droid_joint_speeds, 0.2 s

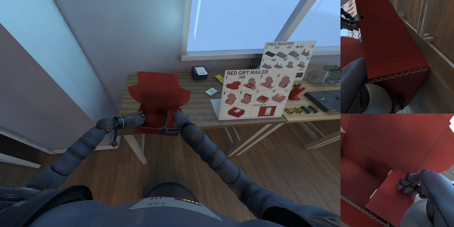R joints 16 14 -48 122 -7 -79 50, 458 14 879, 21 23 -95, 97 9 23, 87, tips 15 -4 124, 21 97 125, 4 99 125, -13 98 121, -27 97 106. L joints -1 44 -17 112 57 -38 -83, 515 235 831, 77 9 -64, -10 100 3, 6, tips 12 -36 125, 20 -57 125, 4 -58 126, -14 -58 124, -29 -58 110. Torso joints 700. Base. Head 5 52. Camera 120 8 1405, 62 5 -78, 9 -100 0

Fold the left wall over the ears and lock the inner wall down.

[-0.01, 0.00, -0.01, 0.03, -0.02, -0.02, 0.00, 0.25, 0.000, 0.000, 0.000, 0.000, 0.000, 0.000, -0.001, -0.006, -0.001, 0.000, 0.000, 0.000, 0.000, 0.000, 0.000, 0.43, 0.12, 0.04, 0.04, 0.49, -0.87, 0.24, 0.90, -0.002, 0.022, 0.003, 0.000, -0.015, 0.002, 0.000, -0.017, 0.003, -0.001, -0.019, 0.002, -0.003, -0.007, 0.000, -0.001, 0.000, 0.000, -0.01, 0.00, 0.00]
